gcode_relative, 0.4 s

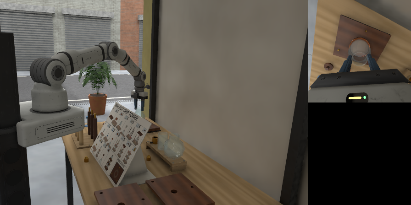R 778 89 863, 0 0 -100, 0 -100 0, 47. Base. Camera -542 -984 1293, 79 57 -22, 59 -81 3

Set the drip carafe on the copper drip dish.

G91 G1 X-0.8 Y-0.5 Z-9.0 A0.0 B0.0 C0.0 S39.0
